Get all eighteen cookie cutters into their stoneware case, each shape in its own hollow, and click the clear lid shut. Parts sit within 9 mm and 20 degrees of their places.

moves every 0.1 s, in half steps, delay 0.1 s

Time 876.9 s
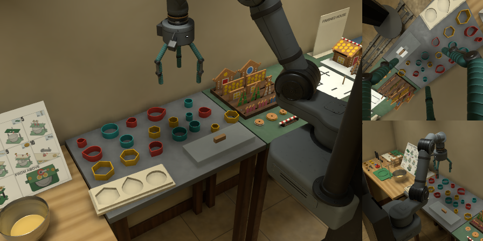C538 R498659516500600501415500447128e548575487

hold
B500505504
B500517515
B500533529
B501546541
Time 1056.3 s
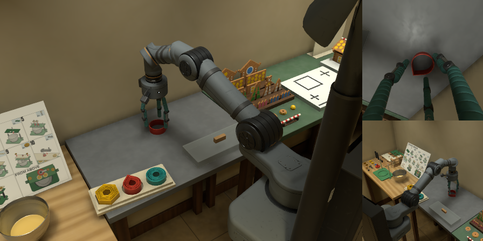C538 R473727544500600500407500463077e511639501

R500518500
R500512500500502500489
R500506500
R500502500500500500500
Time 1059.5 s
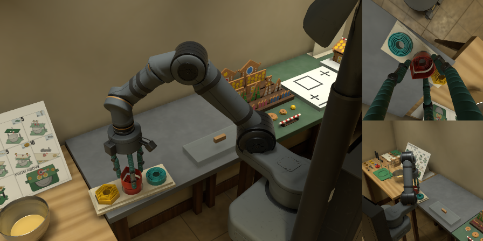C538 R456719460500600500533500406068e506613455

R500504502
R500510502
R500516502
R500518500
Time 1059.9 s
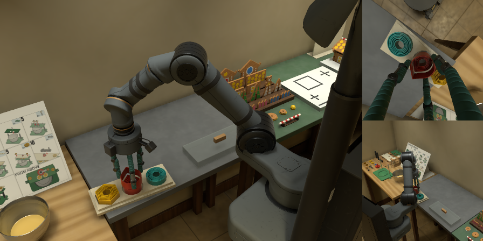C538 R456720460500600500533500406068e505613455

R500520500
R502520500
R500520500
R500518500
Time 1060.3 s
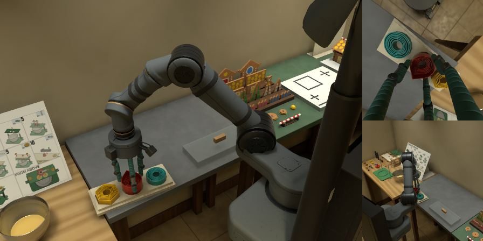C538 R456725460500600500533500406068e503616455

R500516500
R500512500
hold
R500502500
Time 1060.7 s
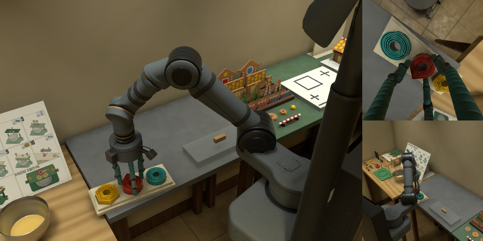C538 R456728460500600500533500406068e502617455

hold
hold
R500502500500500500509
hold
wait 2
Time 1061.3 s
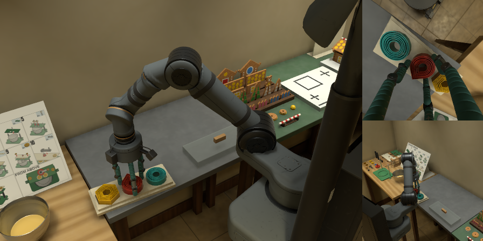C538 R456728460500600500533500406075e502617455

hold
hold
R500496500
R500488500
R500478500
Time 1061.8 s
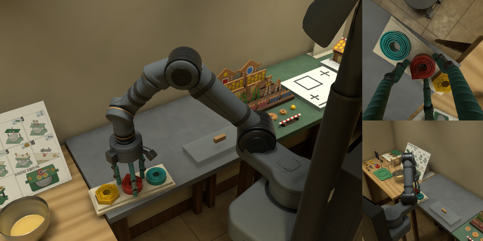C538 R456728460500600500533500406077e502617455

R500470500
R511470507500500500497
R530474521500498500500
R555478539500496500493
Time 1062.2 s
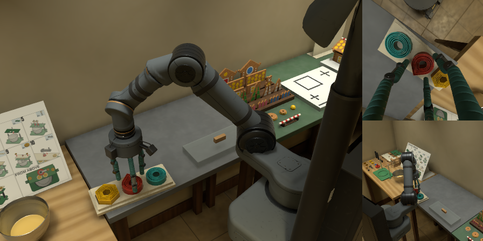C538 R458722461500600500533501406075e507613456

R576480554500494500500
R590484563500492498494
R594486566500492498500
R594488566498494498493
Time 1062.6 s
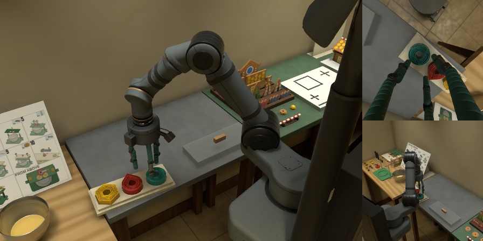C538 R472718471499600501537501407067e518608461

R592490565498494500500
R594492566500494498493
R594492566500492498500
R594494566500492498493
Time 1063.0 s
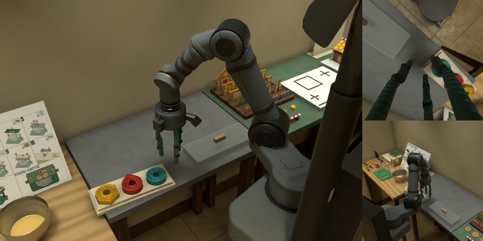C538 R495716487499600500542501409055e538602470

R594494566500494498500
R594496566500494498493
R592498565500492498500
R590500565500492500500
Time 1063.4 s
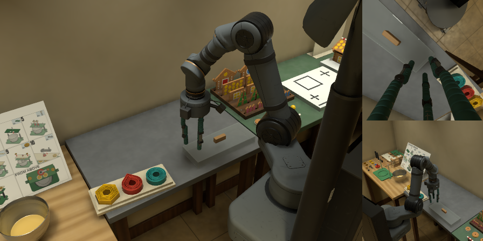C538 R513714500500600500546500411046e549601474

R587502562500494500500
R574506553500494498500
R551510538
R528510521
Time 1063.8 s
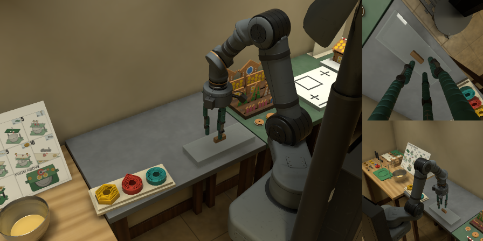C538 R532715513499600499551500414044e560601480

R510506508
hold
hold
hold
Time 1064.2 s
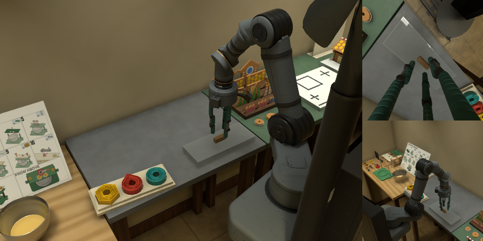C538 R535716516500600500552500414044e561602482

hold
R495510503500496500500
R490520506500494500500
R491522504
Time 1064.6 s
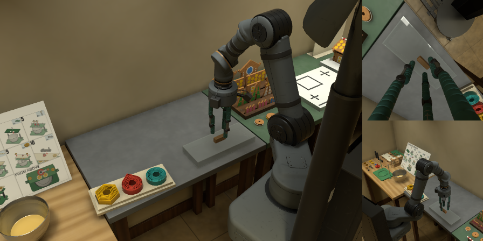C538 R535718516500600500553500415044e560603483

R496518501
R500520500
R502524500
R502520500
